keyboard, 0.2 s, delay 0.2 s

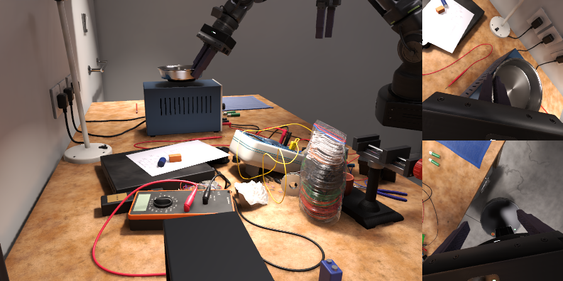R 417 39 1303, 0 100 0, 54 0 84, 110. L -51 141 1031, -56 82 -16, -65 -31 69, 6. Camera 335, 0 33 95, 100 0 0

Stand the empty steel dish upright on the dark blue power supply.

L> x6
